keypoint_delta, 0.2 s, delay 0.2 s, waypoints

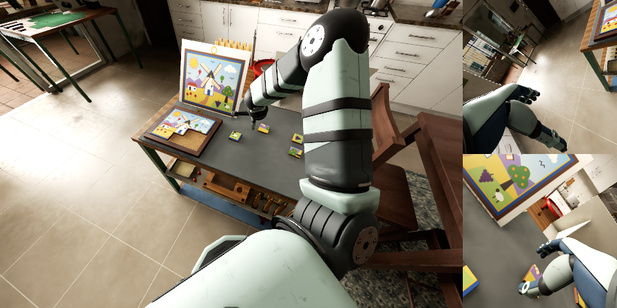R 113 503 537, 3 99 10, 32 -10 94, 62, tips 13 2 104, 20 77 105, 6 76 105, -8 34 55. L -528 315 84, 0 100 0, 63 0 -78, 81, tips 13 10 103, 18 -89 104, 3 -89 105, -11 -90 102. Base. Head -30 55. Camera 576, 0 82 57, 100 0 0

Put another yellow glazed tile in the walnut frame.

R612501513495497484496505494t500500500i500500500m500501500r500500500 L500500500 B500500500 E498500
